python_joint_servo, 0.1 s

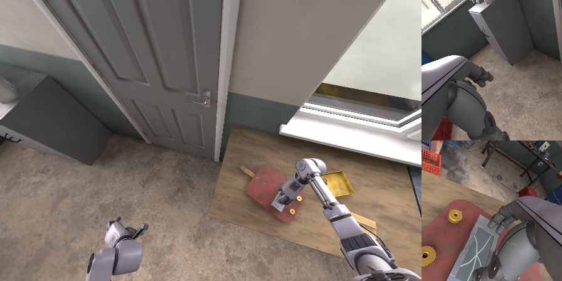R joints -9 35 85 64 -100 -128, 243 -429 80, 0 0 -100, -56 83 0, 69, tips 15 5 124, 24 89 125, 5 89 125, -11 40 66, -27 37 60. L joints -32 26 130 164 75 -107, 294 326 179, 13 2 -99, -61 -79 -9, 96, tips 15 12 123, 26 -105 124, 5 -106 125, -16 -106 122, -40 -102 103. Torso joints 659. Base. Head -15 63. Camera 221 -16 953, 44 -12 -89, -26 -97 0
right.servo_j([-0.149, 0.609, 1.477, 1.125, -1.743, -2.231])
right.gripper.move(0.069)
right.move_thumb(0.015, 0.005, 0.124)
right.move_index(0.024, 0.089, 0.125)
right.move_middle(0.005, 0.089, 0.125)
right.move_ring(-0.011, 0.040, 0.066)
right.move_little(-0.027, 0.037, 0.060)
left.servo_j([-0.553, 0.452, 2.262, 2.859, 1.316, -1.865])
left.gripper.move(0.096)
left.move_thumb(0.015, 0.012, 0.123)
left.move_index(0.026, -0.105, 0.124)
left.move_middle(0.005, -0.106, 0.125)
left.move_ring(-0.016, -0.106, 0.122)
left.move_little(-0.040, -0.102, 0.103)
torso.move(0.659)
base.move(0.000, 0.000, 0.000)
head.move(-0.261, 1.099)

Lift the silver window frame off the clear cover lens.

right.servo_j([-0.279, 0.724, 1.532, 1.372, -1.429, -1.899])
right.move_ring(-0.011, 0.040, 0.065)
right.move_little(-0.027, 0.038, 0.060)
left.servo_j([-0.553, 0.454, 2.262, 2.861, 1.316, -1.863])
